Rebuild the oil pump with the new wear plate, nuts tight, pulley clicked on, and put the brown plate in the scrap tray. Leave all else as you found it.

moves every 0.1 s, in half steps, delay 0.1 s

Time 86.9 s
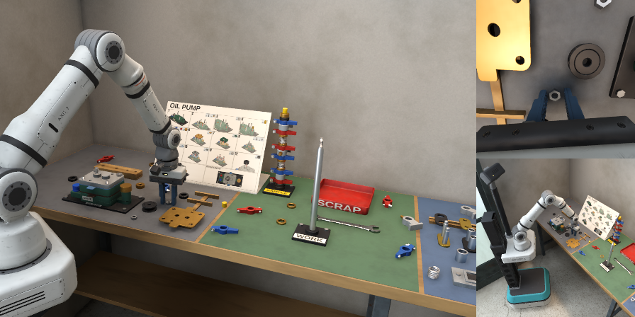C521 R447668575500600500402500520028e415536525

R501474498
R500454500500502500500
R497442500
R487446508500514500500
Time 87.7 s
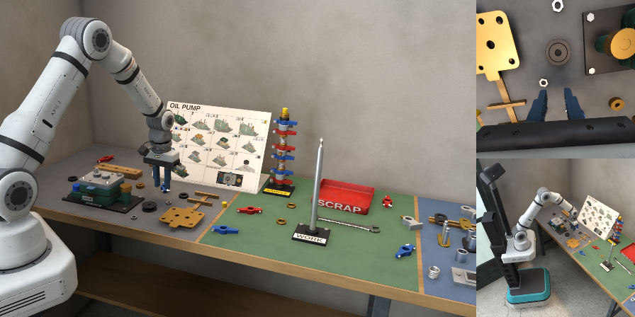C521 R440653579500600500411500546028e408529521

R411460550500596500500
R406462544499600502500
R400464538500602503500
R396468527500604503500
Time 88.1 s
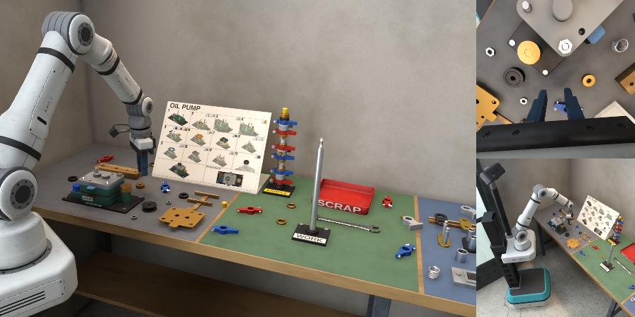C521 R422645589500600499460501592028e398526522

R392474515500606500500
R393480506500606500500
R392482500499602502500
R405484497500590503500
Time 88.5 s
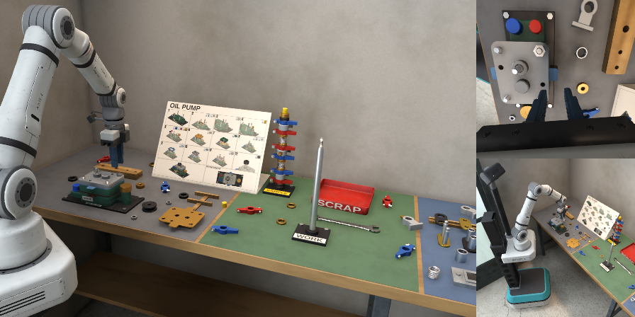C521 R400640592501600500533500594028e387522521

R422488497502574501500
R446500497500552500500
R470516498499532502500
R487532501499516502500
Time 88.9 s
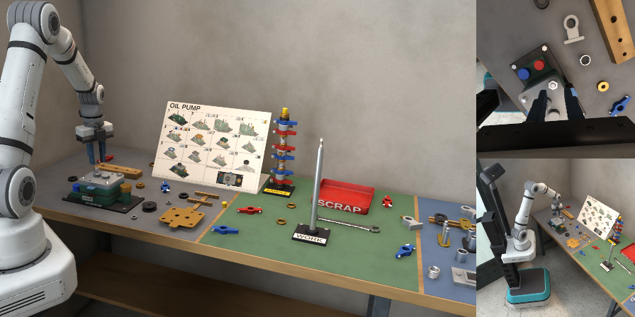C521 R385639591501600500572500569028e379520519

R497544500
R500538500
R500520500
hold
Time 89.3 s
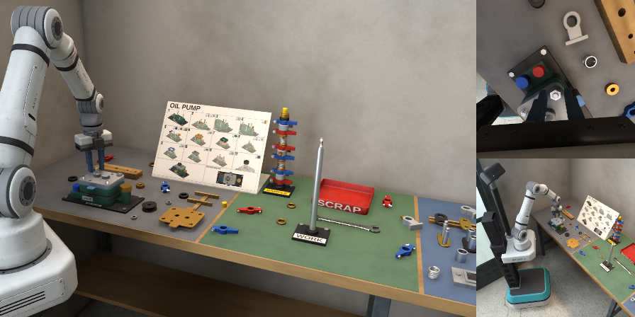C521 R384646591500600500575500566028e379523523

hold
R501500498500500500472
hold
hold
hold
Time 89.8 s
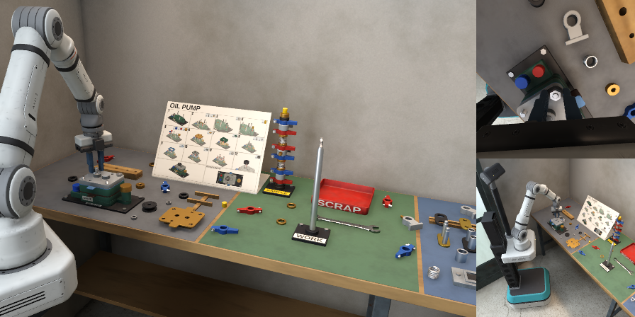C521 R384647591500600500575500566019e379523523

hold
hold
R500498500500492500500
R500498500500450500500
R500498500501404498500
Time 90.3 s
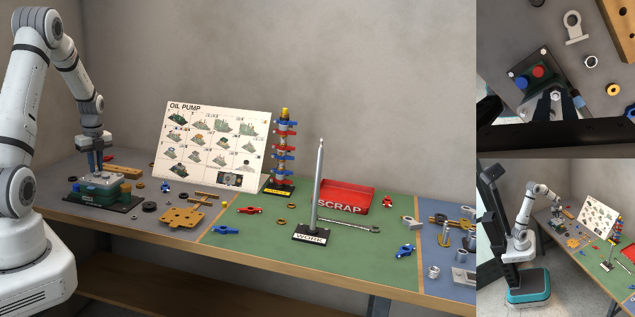C521 R384647591500600500574500567016e379523523

R500498500503380500500
R500498500502376501500
R498498499500376500500
R498498499500376500500
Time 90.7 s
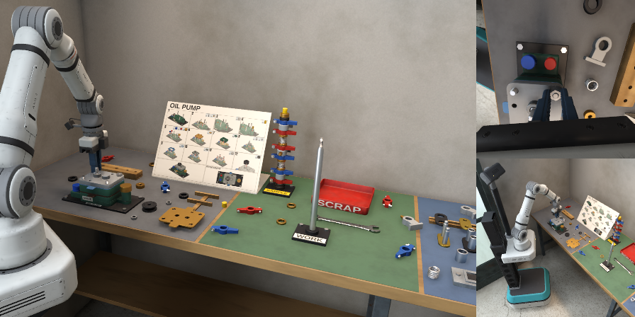C521 R384647591500600500508500600016e379523523

R498498499500376500500
R498498499500376500500
R498498499500376500500
R498498499500376500500
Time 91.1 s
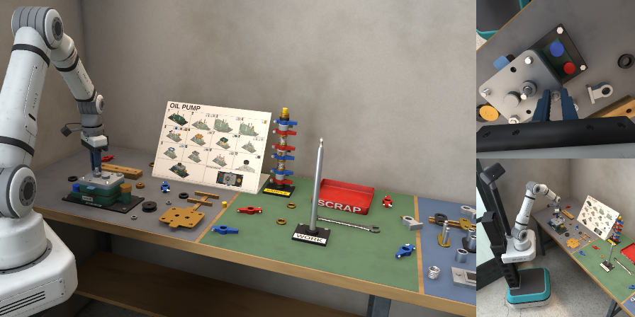C521 R384646591500600500428500569016e379523523

R500498497502376501500
R500498497502378501500
R500498497501378498500
R501498498501376498500
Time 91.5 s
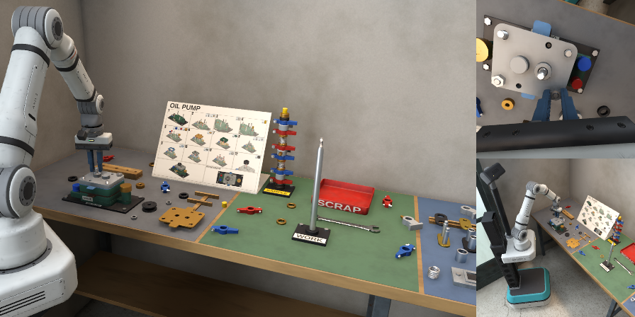C521 R384646591500600500401500489016e379523523

R501498498501376498500
R501498498501376498500
R501498498501376498500
R501498498501376498500
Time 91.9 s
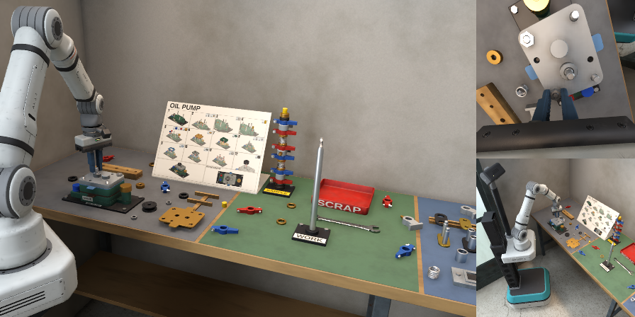C521 R384646591500600500445500416016e379523523

R501498498501376498500
R503498500501376498500
R503498500503376500500
R503498500502376501500
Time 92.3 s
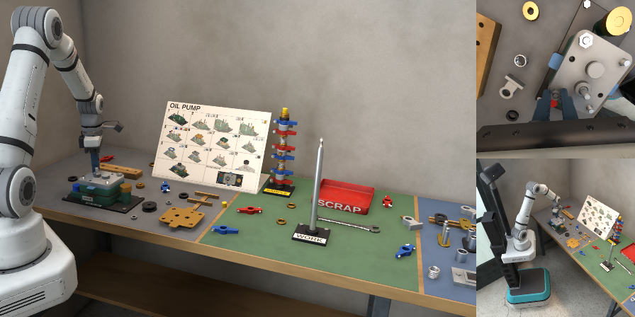C521 R384646591500600500530500405016e379523523

R502498501501376498500
R502498501501384498500
R502498501500426500500
R502498501502470501500
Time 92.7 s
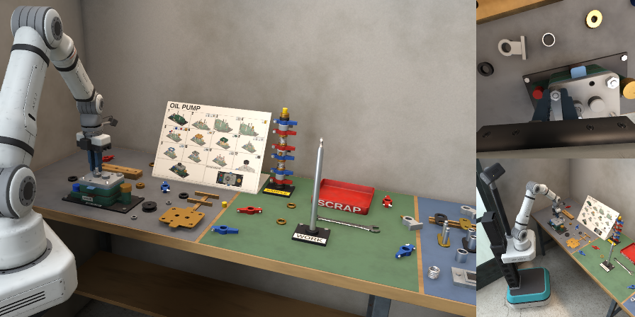C521 R384646591500600500592500461016e379523523

hold
hold
R502498501500500500510
hold
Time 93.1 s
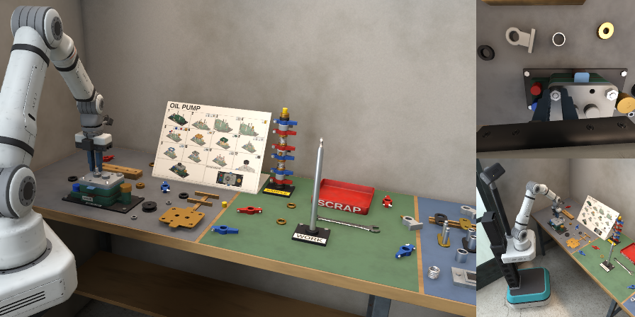C521 R384646591500600500596500474016e379523523

hold
hold
R498500499500510500500
R498500499500550500500
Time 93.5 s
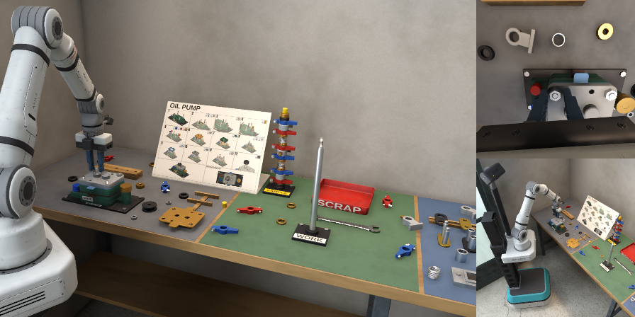C521 R384646591500600500596500474026e379523523

R500500500500594500500
R500500500500616500500
R500500500500622500500
R500500500500622500500
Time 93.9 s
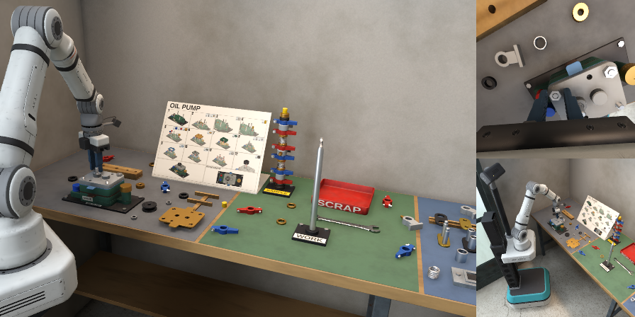C521 R384646591500600500569500427026e379523523

R500500500500622500500
R500500500499622502500
R500500500499624502500
R500500500499624502500
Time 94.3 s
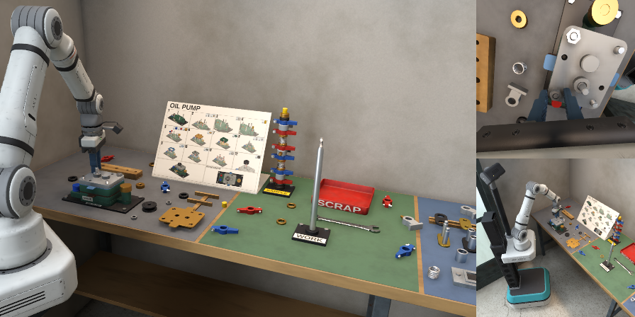C521 R384646591500600500489500401026e379523523

R500498500498622499500
R500498500498622499500
R500500500500622500500
R498500499499622502500
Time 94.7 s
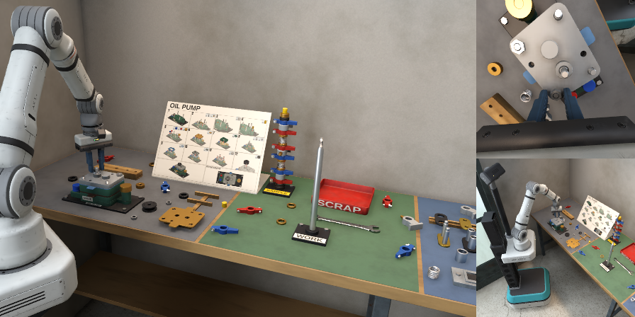C521 R384646591500600500417500445026e379523523

R500500497499622502500
R500500500500622500500
R500500500500622500500
R500498500500624500500
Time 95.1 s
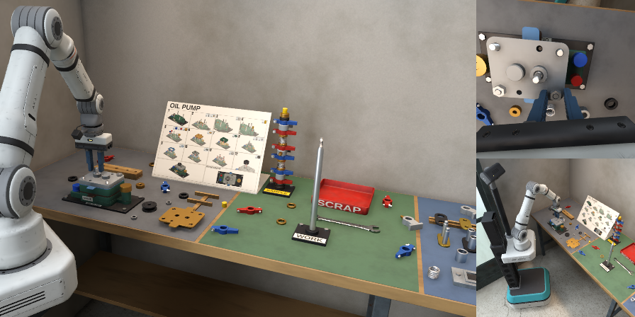C521 R384646591500600500404500528026e379523523

R500498500500624500500
R500500500500622500500
R500500500499622502500
R500500500499622502500
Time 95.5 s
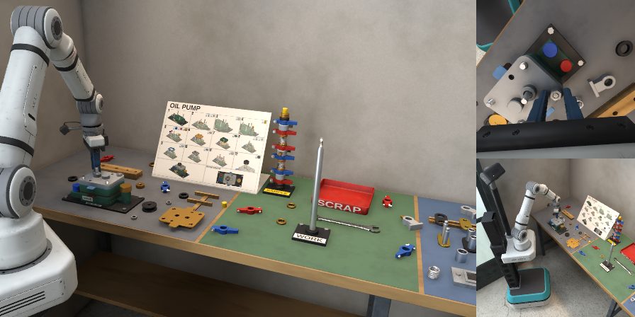C521 R384646591500600500460500592026e379523523

R500500500500622500500
R500500500500622500500
R500500500500614500500
R500500500500574500500
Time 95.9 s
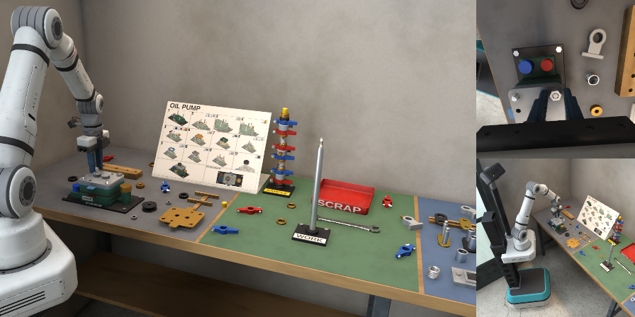C521 R384646591500600500545500590026e379523523

R500500500500530500500
hold
hold
R500498500500500500474
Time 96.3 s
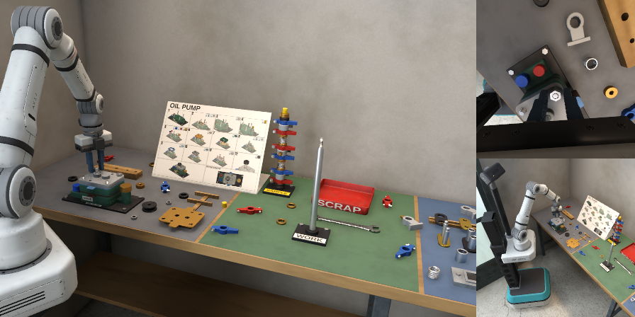C521 R384646591500600500571500570026e379523523

hold
hold
hold
R500500500
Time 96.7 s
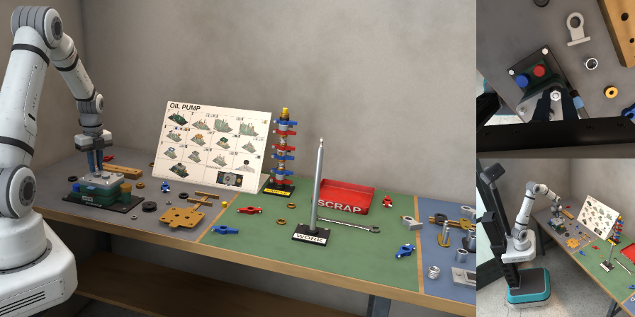C521 R384646591500600500572500570017e379523523

hold
R500500500500492500500
R500500500500452500500
R500500500500406500500
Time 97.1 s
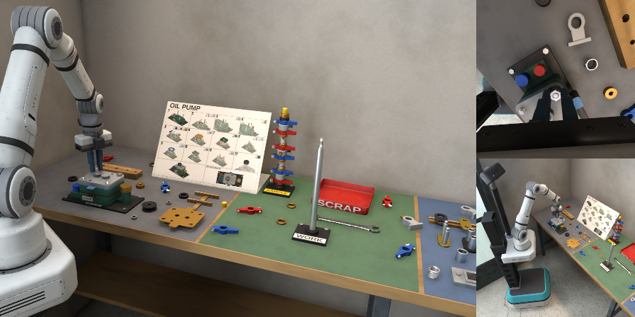C521 R384646591500600500568500573016e379523523

R500500500500382500500
R500500500501378498500
R500500500503378500500
R500500500502378501500
